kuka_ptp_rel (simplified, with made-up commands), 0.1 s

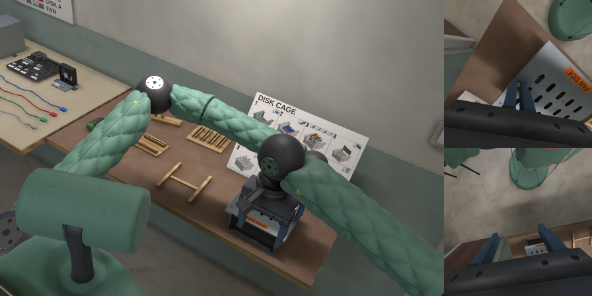R joints 133 59 -81 137 -40 102 -97, 362 -214 342, 0 0 -100, -4 100 0, 80. L joints 108 9 -100 93 107 -82 111, 702 -199 91, 0 1 -100, -48 88 1, 8. Torso joints 504. Base. Camera -243 -410 1034, 70 37 -61, 55 -82 13

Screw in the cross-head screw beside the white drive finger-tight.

L: PTP_REL {A1 -0.73, A2 0.10, A3 0.84, A4 0.03, A5 -0.84, A6 -0.69, A7 -11.62}
L: GRIP(0.0)
